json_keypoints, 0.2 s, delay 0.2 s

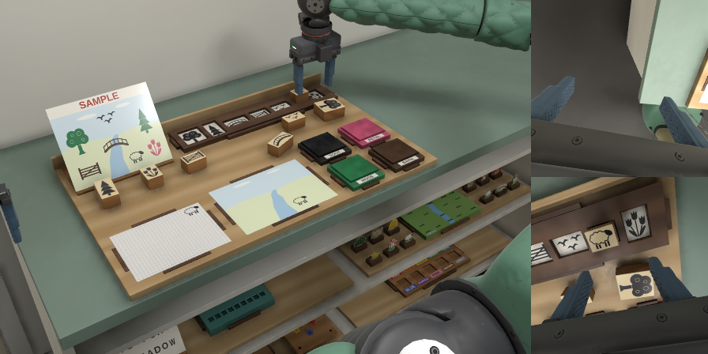R 881 -102 83, 1 0 -100, 8 -100 0, 73. L 553 646 149, 0 0 -100, 0 -100 0, 110. Base. Camera -177 513 719, 73 -33 -60, -42 -91 -1
{"right": {"points": [880.3, -101.3, 202.7, 877.3, -55.4, 82.6, 884.6, -147.9, 82.9]}, "left": {"points": [552.9, 646.5, 269.3, 552.8, 581.4, 149.3, 552.6, 711.4, 149.2]}, "base": [0.0, 0.0, 0.000]}

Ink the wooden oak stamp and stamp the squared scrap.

{"right": {"points": [836.0, -121.9, 195.7, 835.2, -75.3, 75.9, 837.1, -168.0, 75.6]}, "left": {"points": [552.8, 646.2, 269.6, 552.7, 581.1, 149.6, 552.5, 711.1, 149.5]}, "base": [0.0, 0.0, 0.001]}
